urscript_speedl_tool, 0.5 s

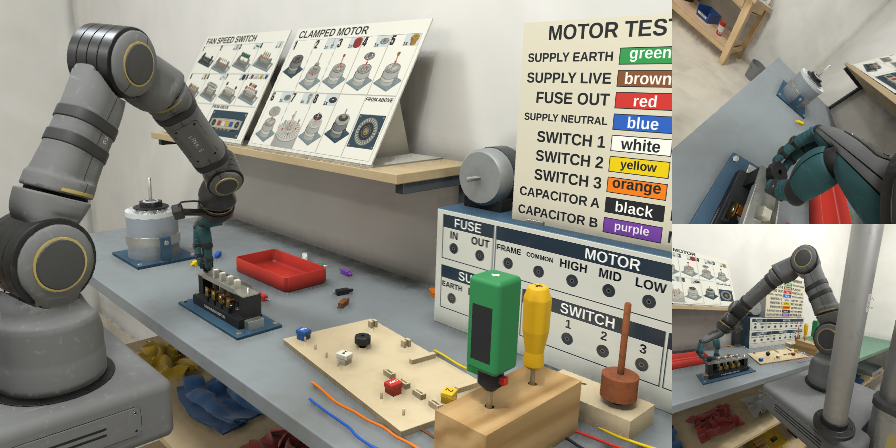R -250 356 1186, 0 100 1, -40 -1 92, 18, tips 12 23 104, 20 53 105, 5 54 105. Base. Camera 442, 0 23 97, 100 0 0

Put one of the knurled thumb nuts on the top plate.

speedl(in_tool([0.000, 0.000, 0.000, 0.00, 0.00, 0.00]), a=5)
rq_move(166)
set_thumb([-0.008, -0.046, 0.011])
set_index([0.004, 0.030, 0.005])
set_middle([0.000, 0.027, 0.006])
set_base([0.000, 0.000, 0.000])
